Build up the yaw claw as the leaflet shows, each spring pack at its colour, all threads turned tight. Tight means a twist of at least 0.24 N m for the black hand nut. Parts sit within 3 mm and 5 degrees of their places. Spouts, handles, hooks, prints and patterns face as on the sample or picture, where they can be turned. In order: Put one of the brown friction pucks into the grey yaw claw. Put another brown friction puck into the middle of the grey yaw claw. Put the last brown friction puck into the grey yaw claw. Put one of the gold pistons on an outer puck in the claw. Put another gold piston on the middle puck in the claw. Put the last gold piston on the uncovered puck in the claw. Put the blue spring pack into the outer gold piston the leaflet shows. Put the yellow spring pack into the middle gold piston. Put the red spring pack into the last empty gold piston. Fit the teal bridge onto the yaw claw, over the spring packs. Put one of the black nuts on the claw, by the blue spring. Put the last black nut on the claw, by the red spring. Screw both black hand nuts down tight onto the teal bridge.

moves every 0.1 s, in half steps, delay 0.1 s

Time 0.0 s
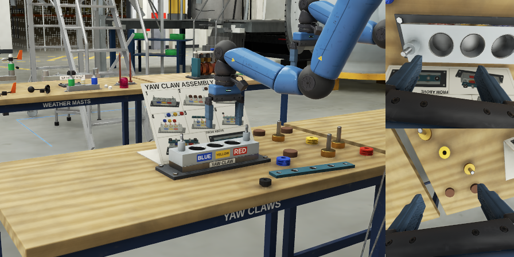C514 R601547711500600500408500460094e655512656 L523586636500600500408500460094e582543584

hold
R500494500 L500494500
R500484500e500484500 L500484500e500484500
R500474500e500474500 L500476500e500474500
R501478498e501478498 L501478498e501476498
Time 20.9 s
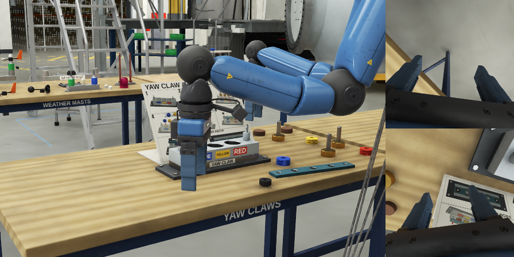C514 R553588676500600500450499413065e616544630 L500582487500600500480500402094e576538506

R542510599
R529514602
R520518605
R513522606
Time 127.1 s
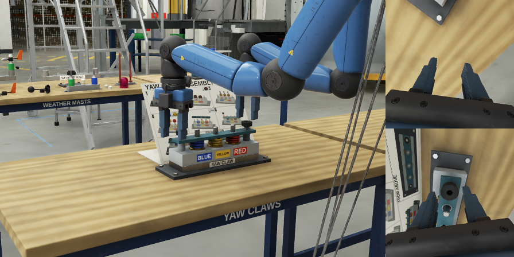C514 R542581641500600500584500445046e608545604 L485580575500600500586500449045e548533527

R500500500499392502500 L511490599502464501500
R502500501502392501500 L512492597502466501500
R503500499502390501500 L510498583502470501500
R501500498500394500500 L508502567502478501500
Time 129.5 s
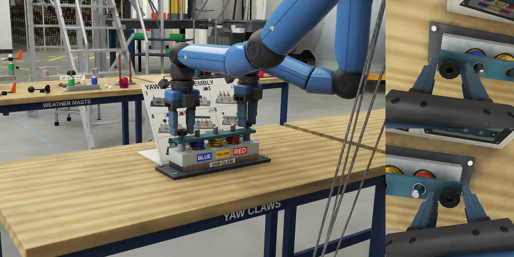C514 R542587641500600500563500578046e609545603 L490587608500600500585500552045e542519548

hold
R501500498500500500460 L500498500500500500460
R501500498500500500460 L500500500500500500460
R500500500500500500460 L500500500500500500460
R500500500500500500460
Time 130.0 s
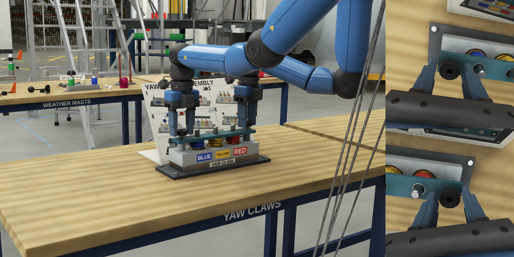C514 R542587641500600500563500578036e610545602 L489587608500600500585500552045e542519548

R500500500500500500490
R500500500500500500490 L500500500500500500466
R500500500500504500490 L500500500500506500500
R500500500500530500500 L500500500500530500500
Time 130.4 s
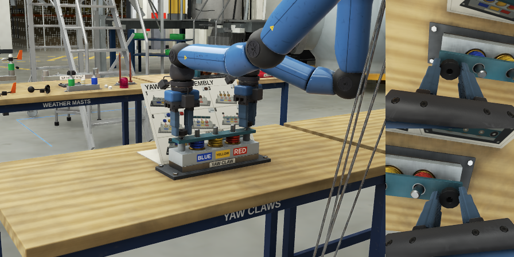C514 R542587641500600500563500577034e610545603 L489587608500600500586500552033e542518548

R500500500500560500500 L500500500500560500500
R500500500500586500500 L501500498500584500500
R502500501500602500500 L501500498500600500500
R502500501500608500500 L501500498500608500500
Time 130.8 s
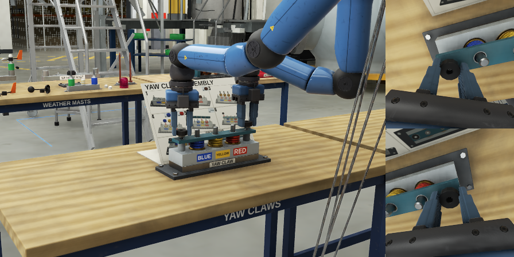C514 R542587641500600500593500537034e610545602 L489587608500600500600500504033e542519548

R503500499500610500500 L501500498500610500500
R503500499500610500500 L501500498500610500500
R503500499500608500500 L503500499500610500500
R503500499500608500500 L501500498500608500500
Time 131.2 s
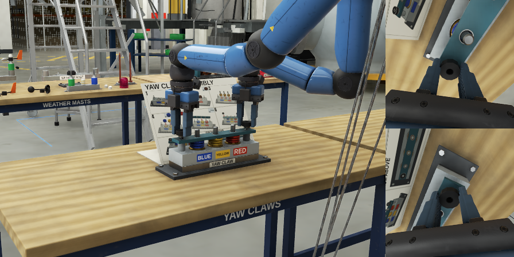C514 R541587641500600500590500456034e610545602 L489587608500600500570500429033e542519548

R503500499500610500500 L501500498500608500500
R503500499500610500500 L501500498500610500500
R503500499500610500500 L501500498500610500500
R503500497500610500500 L501500498500610500500
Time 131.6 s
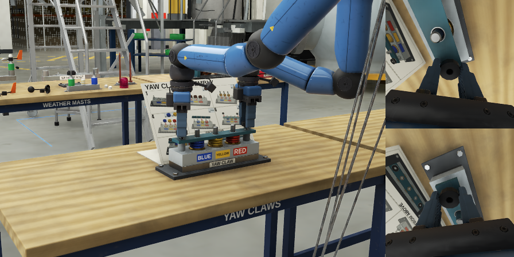C514 R541587641500600500528500404034e610545602 L489587608500600500494500400033e542519548

R503500497500610500500 L501500498500610500500
R503500497500608500500 L501500498500608500500
R503500497500608500500 L501500498500608500500
R502500496500610500500 L501500498500610500500
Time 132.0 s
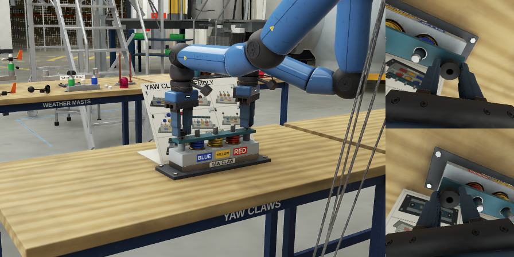C514 R541587641500600500448500415034e610545603 L489587608500600500422500437033e542519548

R502500496500610500500 L501500498500610500500
R502500496500608500500 L501500498500610500500
R502500496500608500500 L501500498500610500500
R502500496500610500500 L501500498500610500500
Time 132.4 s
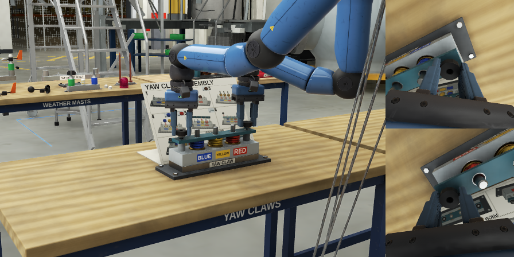C514 R542587641500600500402500481034e609545603 L489587608500600500401500516033e542519548

R502500496500610500500 L501500498500608500500
R501500498500610500500 L501500498500608500500
R499500497500608500500 L501500498500610500500
R499500497500608500500 L501500498500610500500
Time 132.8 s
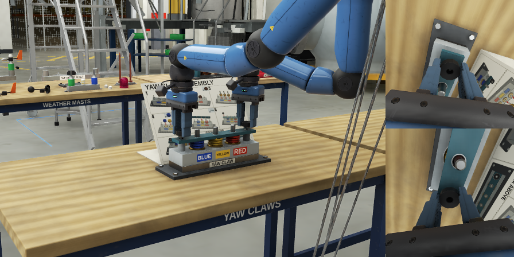C514 R542587641500600500421500561034e609545603 L489587608500600500445500583033e542519548

R501500498500610500500 L501500498500610500500
R501500498500610500500 L501500498500610500500
R501500498500606500500 L501500498500606500500
R500500500500594500500 L501500498500592500500
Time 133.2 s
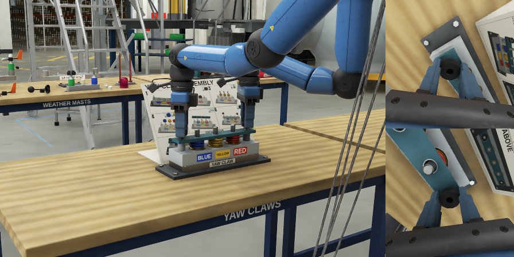C514 R542587641500600500491500600034e610545602 L489587608500600500525500597033e542519548

R500500500500574500500 L501500498500574500500
R500500500500542500500 L501500498500542500500
L501500498500514500500
hold
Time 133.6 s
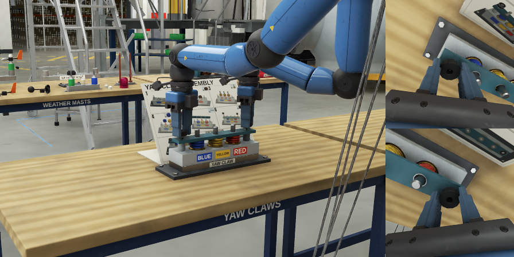C514 R542587641500600500535500594034e610545602 L489587608500600500564500577033e542519548

R500500500500500500500
R500500500500500500512 L501500498500500500512
hold
L501500498500498500500
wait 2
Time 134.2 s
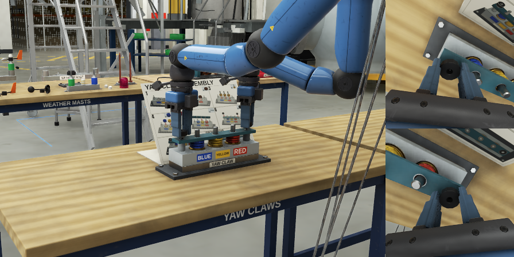C514 R542587641500600500535500593039e610545602 L490587608500600500565500576037e542519548

hold
R500498500500496500500 L499498502500494500500
R500498500500470500500 L499498502500468500500
R500500500500440500500 L500498500500440500500
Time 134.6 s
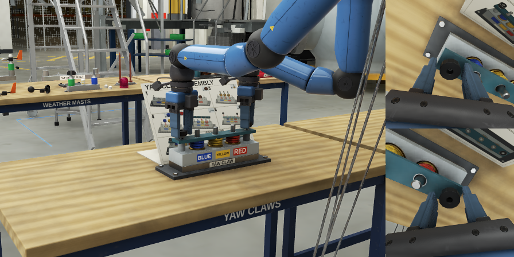C514 R542587641500600500531500595046e609545603 L489587608500600500561500580045e542519548

R501500498500414500500 L500500500500416500500
R501500498500398500500 L500500500500398500500
R500498500500392500500 L500498500500392500500
R500498500500392500500 L501500498500392500500
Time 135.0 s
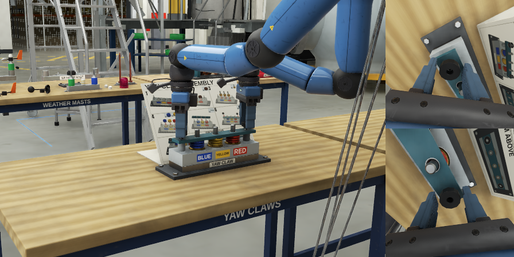C514 R542587641500600500465500594046e610545603 L489587608500600500497500600045e542518548

R500500500500392500500 L501500498500390500500
R500500500500392500500 L500500500500390500500
R500500500500390500500 L502498501500392500500
R500500500500390500500 L502498501500392500500
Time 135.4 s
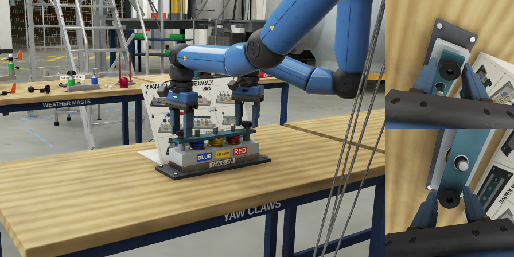C514 R541587641500600500407500537046e609545603 L489587608500600500424500565045e542519548

R501500498500390500500 L500500500500390500500
R501498498500392500500 L500500500500390500500
R500498500500392500500 L500498500500392500500
R500500500500390500500 L500498500500392500500
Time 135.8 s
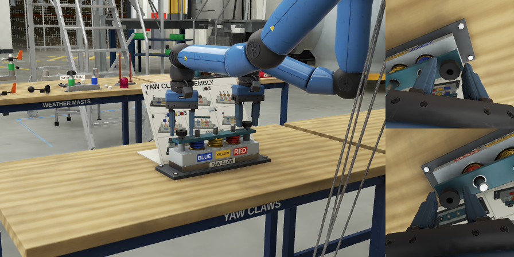C514 R542587641500600500410500456046e610545602 L490587608500600500401500488045e542519548

R500500500500390500500 L500500500500390500500
R502500501500392500500 L500500500500390500500
R502500501500390500500 L500500500500390500500
R500498500500390500500 L500498500500392500500
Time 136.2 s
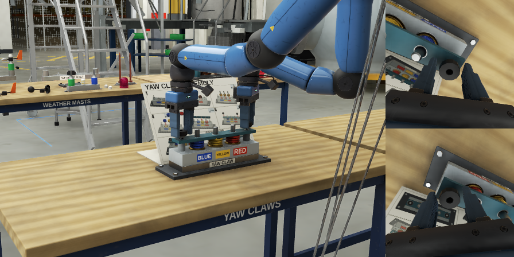C514 R542587641500600500472500404046e610545602 L489587608500600500443500418045e542519548

R500498500500392500500 L501498498500392500500
R500500500500392500500 L500500500500390500500
R501500498500390500500 L500500500500390500500
R501500498502390501500 L500498500500392500500
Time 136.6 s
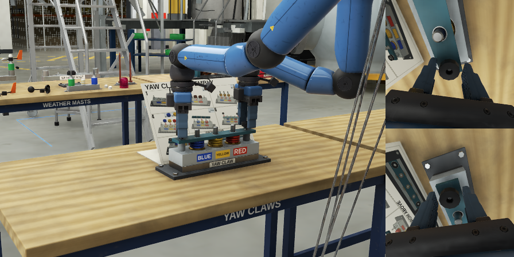C514 R542587641500600500553500415046e609545603 L489587608500600500522500403045e542519548

R500500500502392501500 L503500499500392500500
R500498500500392500500 L503500499500390500500
R500498500500392500500 L500500500500392500500
R500500500500390500500 L500500500500392500500
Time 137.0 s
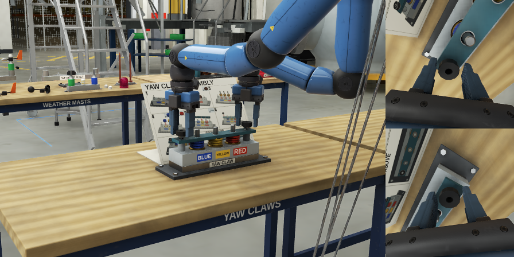C514 R542587641500600500598500482046e610545602 L490587607500600500587500451045e542519548

R500500500500390500500 L500500500500390500500
R500500500500394500500 L500500500500392500500
R500498500502408501500 L500498500500406500500
R500498500502426501500 L501498498500426500500
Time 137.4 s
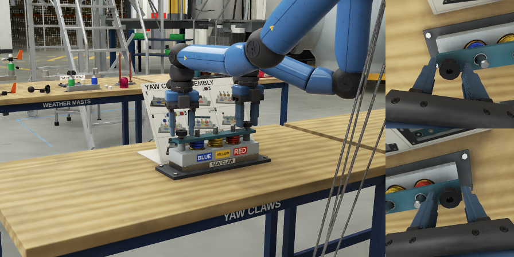C514 R541587641500600500581500559046e609545603 L490587608500600500596500529045e542518548

R501500498500458500500 L501500498499458502500
R501500498500486500500 L500500500
hold
R500500500500500500460 L500498500500500500460
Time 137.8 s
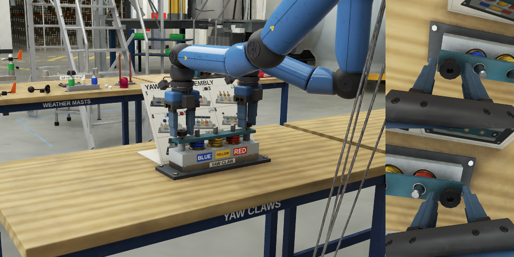C514 R541587641500600500562500578046e610545602 L490587607500600500585500553045e542519548

R500500500500500500460 L500500500500500500460
R500500500500500500460 L500500500500500500460
hold
R500498500500500500465 L500498500500500500461
hold
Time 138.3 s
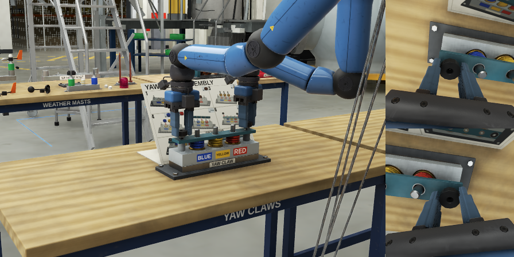C514 R542587641500600500562500578034e610545602 L490587608500600500584500554034e542519548

R500498500500506500500 L500500500500506500500
R500498500500530500500 L500500500500532500500
R500498500500560500500 L500500500500560500500
R500500500500586500500 L500500500500584500500
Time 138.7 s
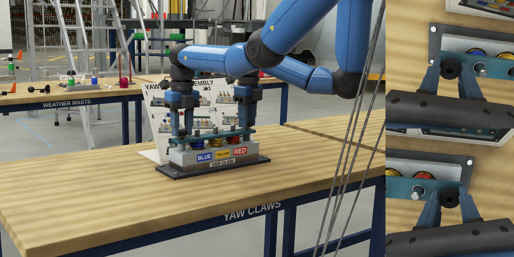C514 R542587641500600500570500572034e610545602 L490587608500600500590500544033e542518548

R500500500500602500500 L500500500500600500500
R500500500500608500500 L500500500501608498500
R500500500499610502500 L503500499501610498500
R500500500499610502500 L503500499500610500500
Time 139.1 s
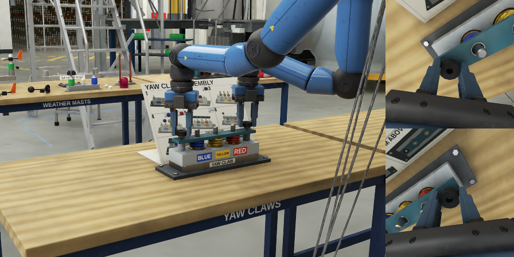C514 R542587641500600500600500507034e609545603 L489587608500600500597500474033e542519548

R500500500499608502500 L503500499500610500500
R500500500500608500500 L503500499501608498500
R500500500500610500500 L503500499500608500500
R500500500499610502500 L503500499500610500500
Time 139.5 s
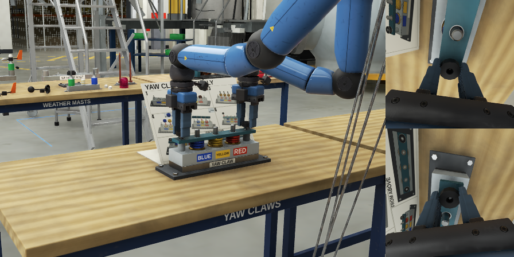C514 R542587641501600500572500431034e609545603 L489587608500600500546500411033e542519548

R500500500502608501500 L503500499498610499500
R500500500502608501500 L503500499498610499500
R500500500502610501500 L503500499500610500500
R500500500502610501500 L503500497498608499500
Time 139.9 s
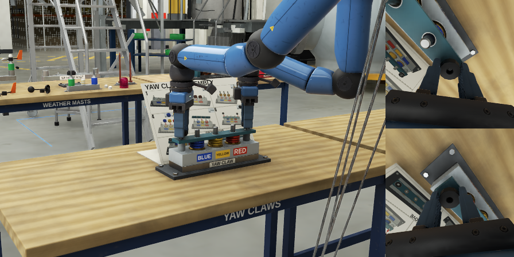C514 R542587641500600500497500400034e609545603 L489587608500600500464500407033e542519548

R501500498502610501500 L503500497498608499500
R501500498502608501500 L503500497500610500500
R501500498502608501500 L503500497500610500500
R501500498500610500500 L502500496500608500500
